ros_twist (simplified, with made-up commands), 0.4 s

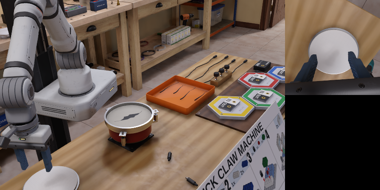R 291 -542 121, 0 0 -100, -98 -22 0, 60. Base. Camera 823 -1017 673, -35 80 -48, 93 37 -5

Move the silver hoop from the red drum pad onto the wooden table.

twist: {linear: {x: 0.027, y: -0.110, z: -0.129}, angular: {x: 0.00, y: 0.00, z: 0.00}}
gripper: {position: 0.060}
cmd_vel: {linear: {x: 0.000, y: 0.000}, angular: {z: 0.000}}
